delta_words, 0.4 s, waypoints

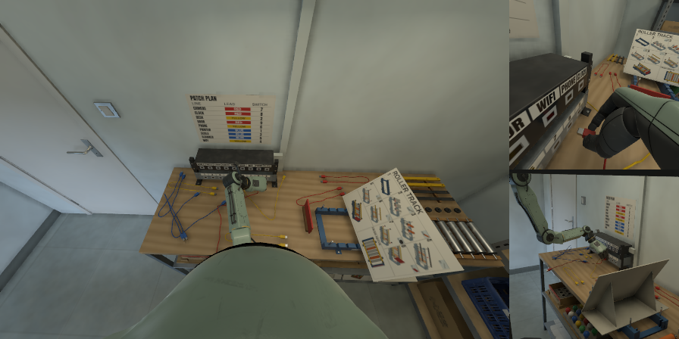R 16 855 582, -3 90 43, 100 2 2, 4, tips 22 38 149, 23 67 151, 8 54 75, -14 52 67. Base. Head 2 51. Camera 948, 0 78 63, 100 0 0

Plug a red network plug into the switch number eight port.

R right 5 down 4 away 6 tipaway 1 cw 5 tipright 1 close 4t502516496i502484494m500500500r500500500 B500500500
